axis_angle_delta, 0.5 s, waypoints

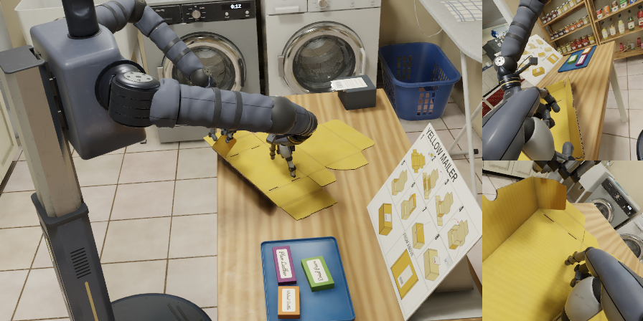R 556 -40 13, 0 1 -100, 3 100 1, 73, tips 15 -14 121, 16 104 124, 6 43 74, -10 40 66, -21 39 60. L 410 73 92, -18 -33 -93, -16 94 -30, 34, tips 15 -13 109, 15 -80 111, 6 -43 74, -10 -40 66, -21 -39 60. Base. Camera -311 -1394 1084, 39 74 -55, 86 -51 -7

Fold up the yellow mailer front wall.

right position: -0.2 -0.3 -1.5; rotation: -0.80 0.37 0.48 0.8; gripper: 5.8; thumb: -0.3 0.7 0.1; index: 0.0 -1.3 0.3; middle: 0.0 0.0 0.0; ring: 0.0 0.0 0.1; little: 0.0 0.0 0.0
left position: -1.1 -3.0 -3.0; rotation: -0.03 0.01 1.00 10.5; gripper: 3.4; thumb: 0.0 0.0 0.0; index: 0.0 0.0 -0.1; middle: 0.0 0.1 0.0; ring: 0.0 0.0 0.0; little: 0.0 0.0 0.0
base: 0.0 0.0 0.0
